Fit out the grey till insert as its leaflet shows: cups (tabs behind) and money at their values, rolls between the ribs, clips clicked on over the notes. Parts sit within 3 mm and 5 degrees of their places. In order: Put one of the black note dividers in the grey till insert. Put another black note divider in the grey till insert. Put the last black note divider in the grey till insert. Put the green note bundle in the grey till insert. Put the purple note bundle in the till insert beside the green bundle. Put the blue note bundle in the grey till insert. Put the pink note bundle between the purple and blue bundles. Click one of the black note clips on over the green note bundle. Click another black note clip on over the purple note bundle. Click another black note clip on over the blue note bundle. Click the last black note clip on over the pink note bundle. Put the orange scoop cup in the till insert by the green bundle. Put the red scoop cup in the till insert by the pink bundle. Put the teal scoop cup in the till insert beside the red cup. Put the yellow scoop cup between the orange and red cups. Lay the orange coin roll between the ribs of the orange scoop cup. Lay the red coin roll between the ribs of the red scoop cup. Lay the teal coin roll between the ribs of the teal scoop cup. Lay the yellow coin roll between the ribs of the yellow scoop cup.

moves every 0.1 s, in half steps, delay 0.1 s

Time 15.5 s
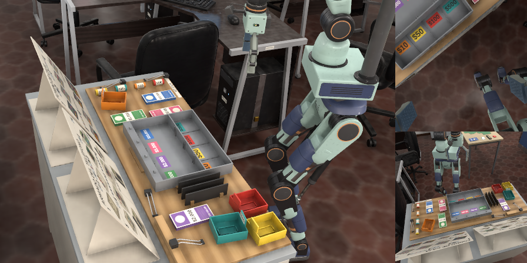C537 R556696616499600500499500600138e618598671

hold
B503502500
B511507500
B521515500
B531522500
B539527500
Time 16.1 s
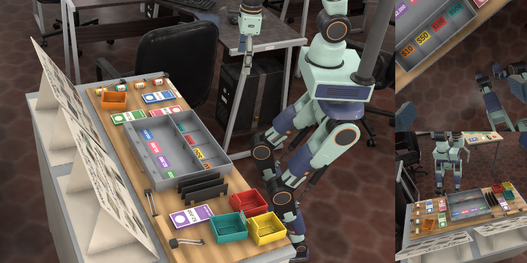C537 R550696611499600500499500600138e614598668

B544531500
B546532500
B546532500
B543530499
B538527499
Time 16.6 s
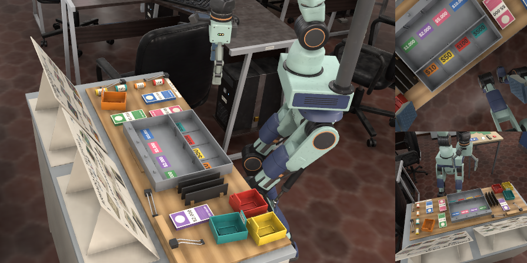C537 R526696594499600500499500600138e591598651

B531521500
B522515500
B510507500
hold
hold
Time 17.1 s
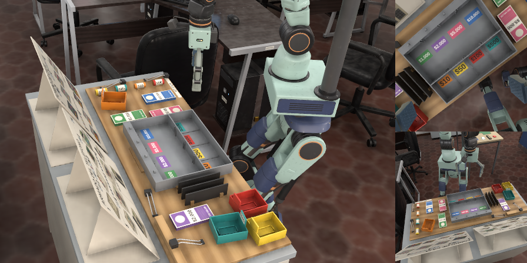C537 R514696585500600501499499600138e576599641

hold
hold
hold
R501502498500500500460
R501514487500496500460
R504530474500492500460
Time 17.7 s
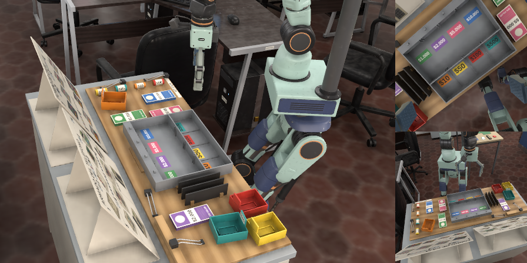C537 R514696586499600500499500600138e576599641

R505552455500490500460
R510570439500486500460
R510578433500482500460
R511580431498482499460
R513582432497482501460
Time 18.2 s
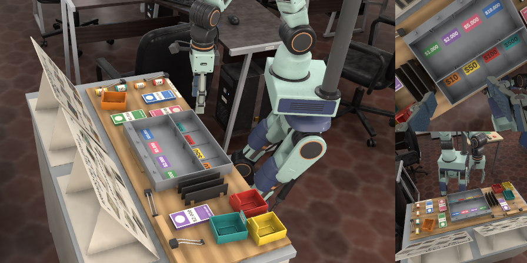C537 R516711573500600501487499599076e564604635

R515584431499480502460
R515584431499480502467
R515584432497482501500
R515580437497482501500
R516576440497482501500e465554449
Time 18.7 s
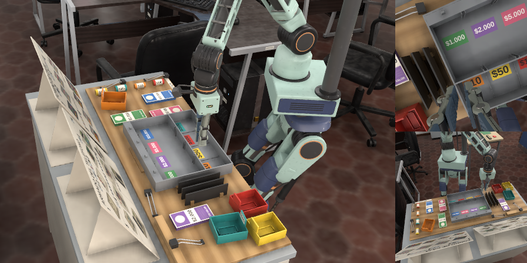C537 R520735554500600501470499595014e549616620

R513560451498486499500
R510540470498490499500
R503518486
hold
hold
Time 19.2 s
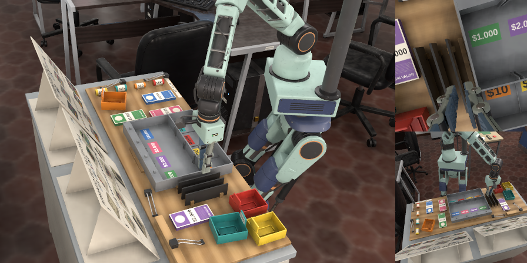C537 R523749543500600501459499591014e543627610

hold
hold
hold
R500516500499500502500
R500532500
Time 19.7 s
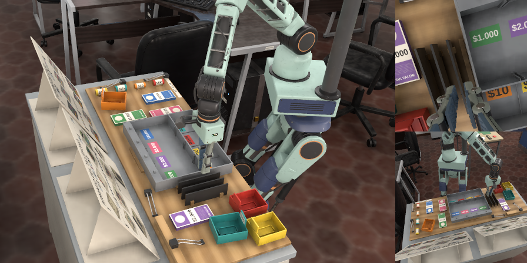C537 R522749543500600500459500591014e543627610

R503542499
R502542501
R500528500
R500512500
hold
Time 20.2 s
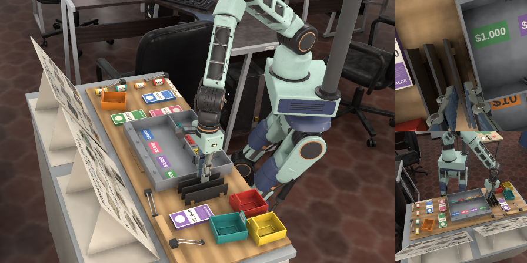C537 R523758543499600500459500591014e541631607

hold
R500500500500500500486
hold
hold
hold
hold
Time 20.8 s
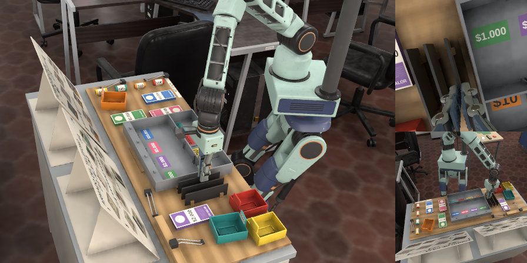C537 R523758543499600500459500591003e541631606

hold
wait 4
R499498502
hold
hold
hold
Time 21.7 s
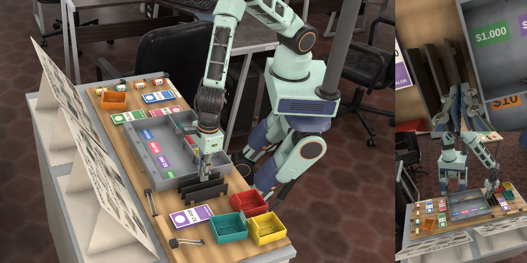C537 R523758543500600500459500591003e541631607

R499484502
R498464504
R490442513499500502500
R474430526
R456444545499500502500
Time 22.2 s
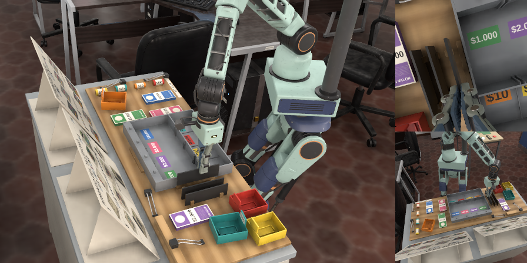C537 R521749545498600499459500591002e543627610

R438474561498500504500
R431492569498500504500
R432496565498500504500e483496547
R450498549
R468500532501500503500
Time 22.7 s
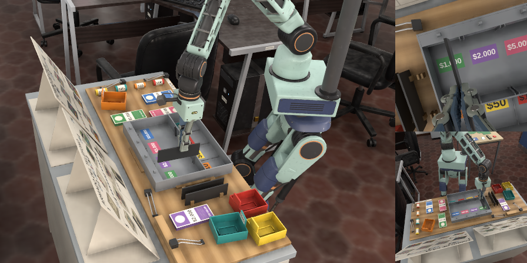C537 R505743561496600498459500591002e542621623

R485500516
hold
hold
hold
hold
R506512502502500501500
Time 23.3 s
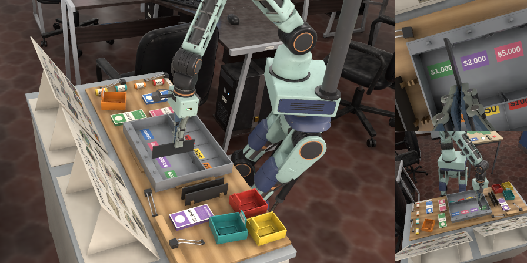C537 R502743564495600498459499591002e541621626

R509524504
R507524503
R503518503
R502512501
R504510502
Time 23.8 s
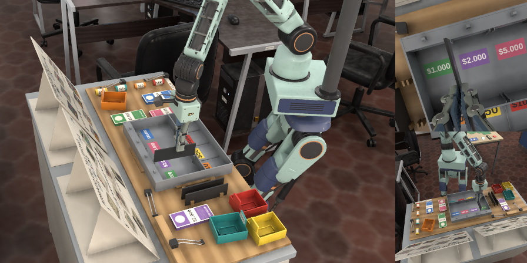C537 R503748565494600499459498591002e541622624

R502514501
R500520500503500499500
R498528499504500495500
R496536498503500493500
R496532498502500494500
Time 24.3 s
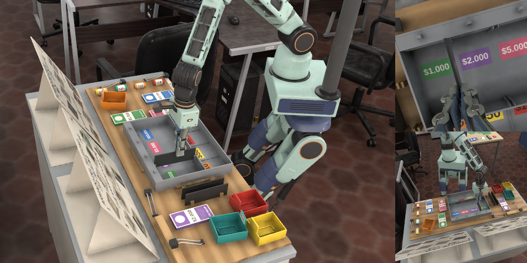C537 R503753565497600501459498591002e538625622

R498520499501500498500
R500510500
hold
hold
R500502500500500500510
R500502500500500500509
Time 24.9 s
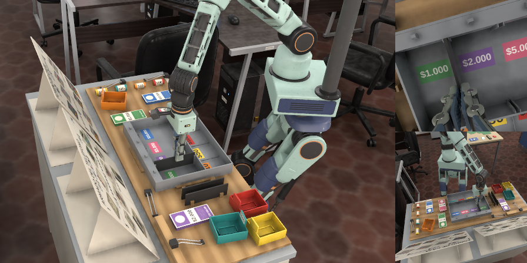C537 R503757565499600502459498591002e535629621

R500500500
hold
R500490500
R500478500
R508462490
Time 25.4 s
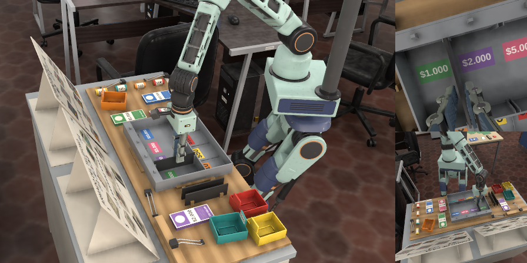C537 R503757565499600502459498591015e535629621

R525450471
R543456446
R560482427e517500464
R567500415498500499500
R570506414
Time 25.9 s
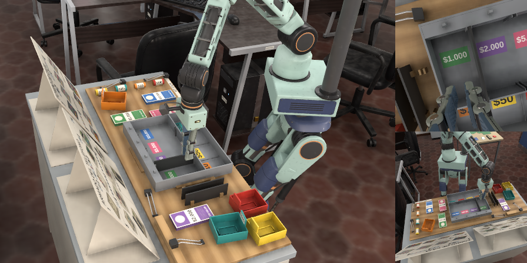C537 R512747554499600501459498591015e541625617

R563506424
R543504446
R525502471
R512502487
hold
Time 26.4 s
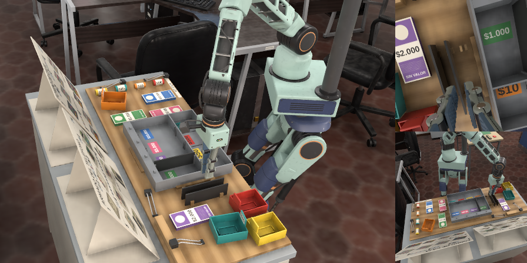C537 R526748537499600501459499591015e545628606

hold
hold
R498514499
R499532497498500499500
R499544497
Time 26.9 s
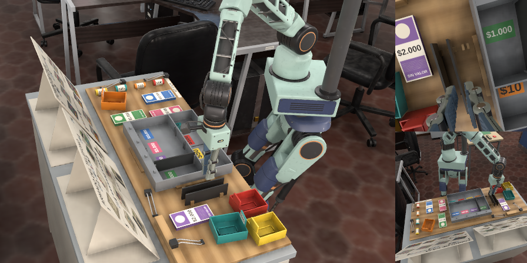C537 R526750537499600500459499591015e544629605

R501542498
R500528500
R498512499
hold
R500500500
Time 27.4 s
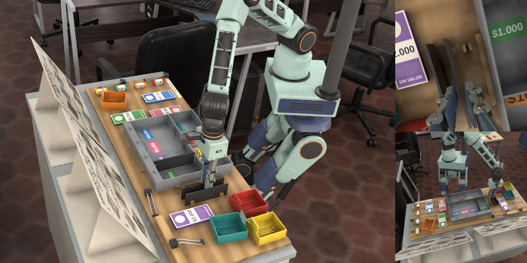C537 R526758536499600500459500591015e542633602

R500500500500500500485
hold
hold
hold
hold
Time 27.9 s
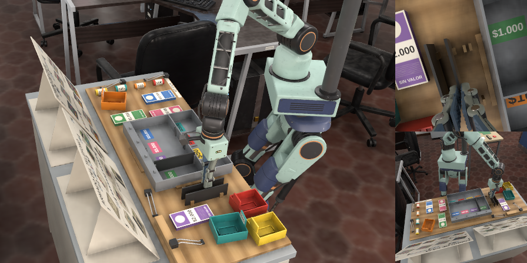C537 R526758536499600500459500591003e542633602

hold
hold
hold
R500480500
R498458504
R492432514
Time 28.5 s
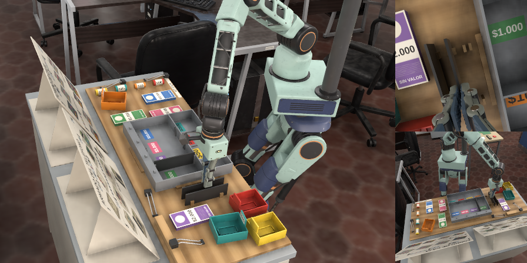C537 R526757536499600500459500591002e543632603

R481418527
R464438552500500500500e500462558
R446468575499500502500
R438490589
R436496593499500502500
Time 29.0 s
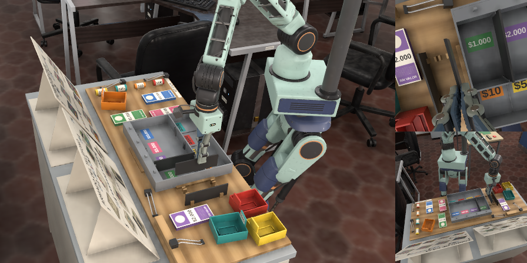C537 R518741547498600499459500591002e545622616

R438500589
R437500587501500503500
R436506588500500504500
R440510584
R454510565
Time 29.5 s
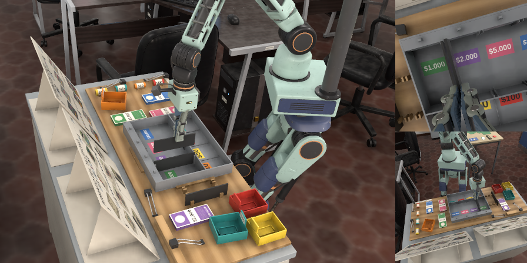C537 R501741572496600498459500591002e542618631

R470508542501500503500e491504529
R485504522e496502516
Re498500504
R500500500500500500500
hold
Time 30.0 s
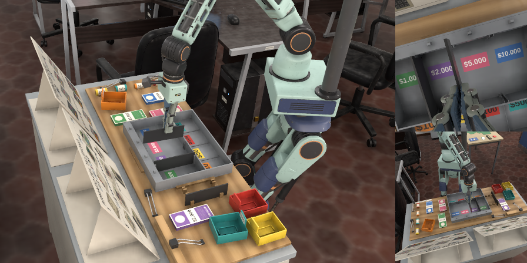C537 R493743583494600498459499591002e540619637

R502502501
R506514502
R509524504503500499500
R507524503
R504518502
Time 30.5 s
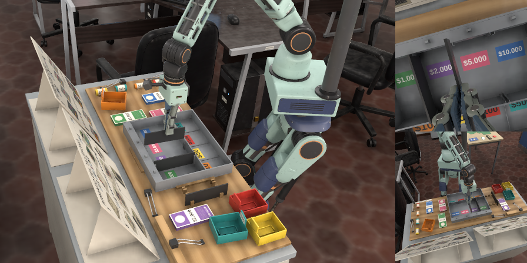C537 R494746583495600499459499591002e539620637

R504510502
R504508502
R502512501
R500520500501500498500
R498530499502500494500
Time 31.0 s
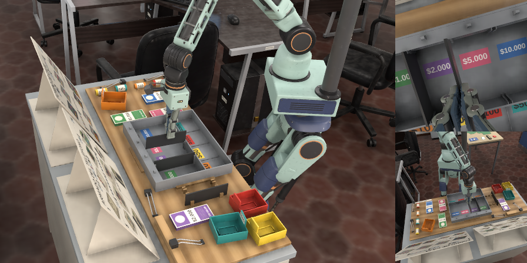C537 R495749583495600499459499591002e538621636

R496536498503500493500
R496530498
R498520499501500498500
R500510500
hold
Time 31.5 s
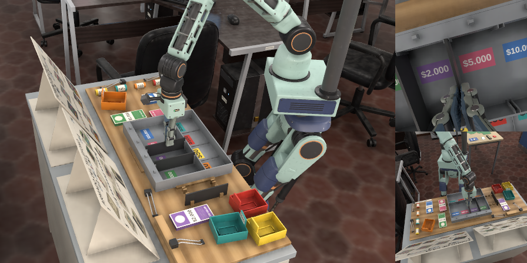C537 R495757583500600501459499591002e533627633

hold
R500502500501500498510
R500502500501500498509
hold
hold
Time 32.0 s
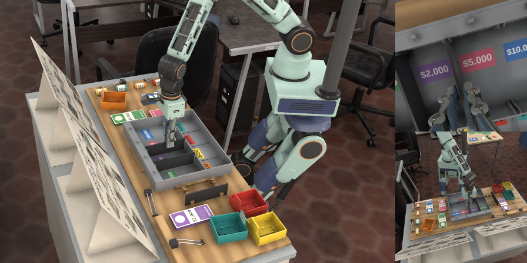C537 R495758583500600501459499591015e533627633

R500498500
R500486500
R502470496
R511454483
R521448465
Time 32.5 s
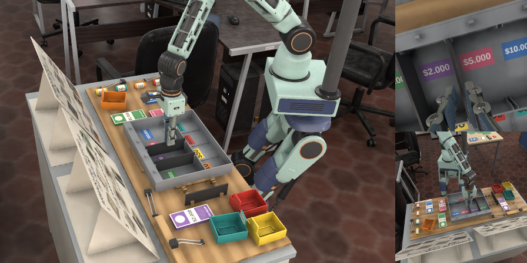C537 R495753583500600501459499591015e534626634

R539466442
R551488423
R553500418
R553502418
R555504419499500502500e510512450
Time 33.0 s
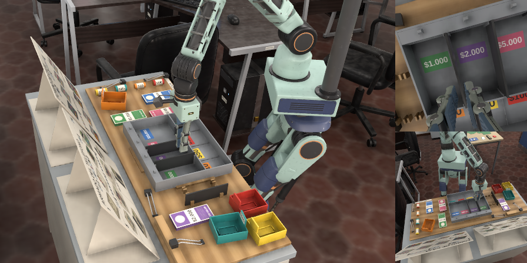C537 R507747564500600501459499591015e539623625

R555504417
R555504417
R555502417
R553504418
R549504423
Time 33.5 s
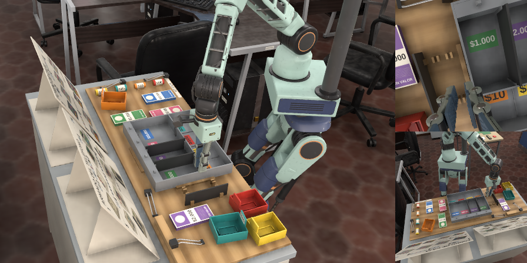C537 R522748541499600501459498591015e543627610

R539502442
R526500463
R511500483
R502502494498500499500
hold
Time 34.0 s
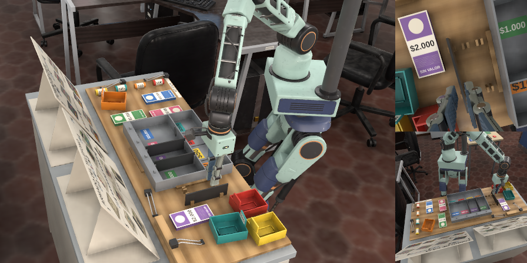C537 R529749530499600501459498591015e546630600

hold
R498514499
R496530498498500499500
R498542499
R500542500
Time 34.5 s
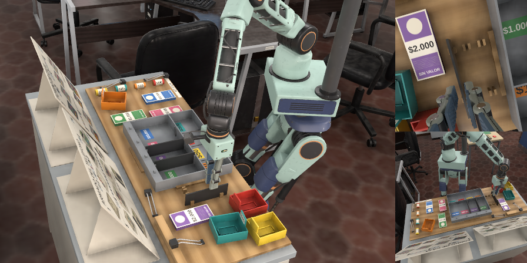C537 R528753530499600500459500591015e545632600

R500528500
R498512499
hold
hold
R500500500500500500485
hold
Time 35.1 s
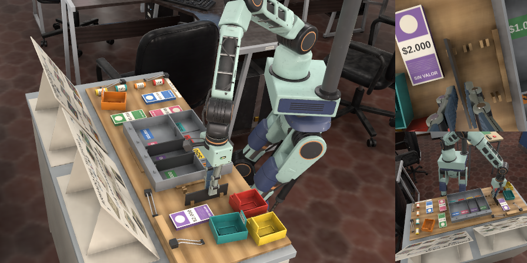C537 R528758530499600500459500591015e544635598

hold
hold
hold
hold
hold
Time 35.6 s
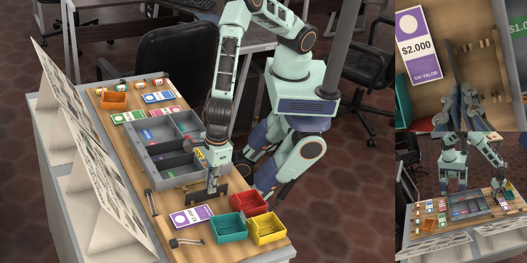C537 R528758530500600500459500591003e544635598

hold
R500484500
R499464502e500484515
R496438509
R488422519
R473436545
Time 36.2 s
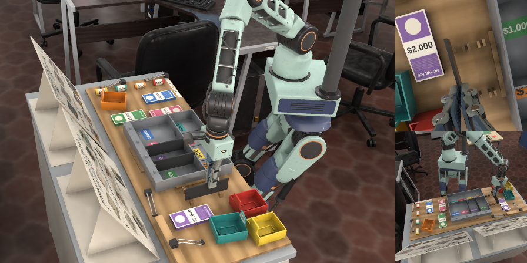C537 R528751530499600500459500591002e545631601

R459462570500500500500
R449484583
R446494586499500502500
R446498586
R448498587
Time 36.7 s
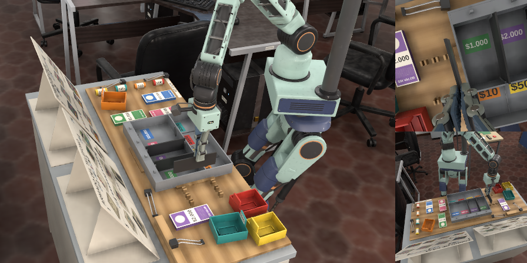C537 R517741549498600498459501591002e545621617

R448498585501500503500e491488555
R447500587
R446500586
R446498586
R447498587501500503500
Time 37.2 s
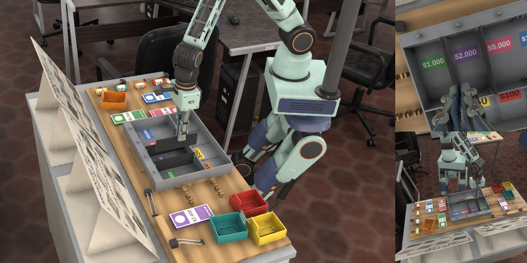C537 R503740572497600498459500591002e543618632

R447502587
R447506582499500502500
R449512578499502502500
R462512562
R478510538499500502500
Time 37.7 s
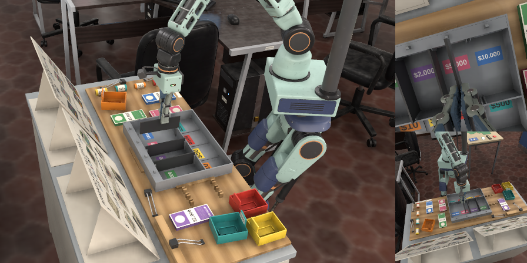C537 R488742596496600498459500591002e541618644

R489504517
hold
hold
hold
hold
